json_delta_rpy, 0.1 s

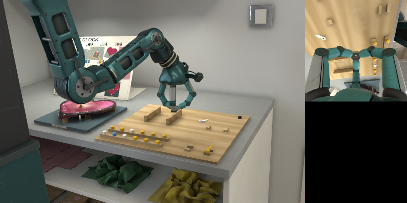R 438 -122 947, 0 0 -100, -81 59 0, 19, tips 0 -19 136, 15 9 136, -15 9 136. Base. Camera -411 -641 1314, 77 55 -32, 56 -82 -7

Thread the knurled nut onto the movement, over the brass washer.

{"arm": {"position": {"x": 0.0, "y": 0.0, "z": -3.0}, "grip": 0.03}}
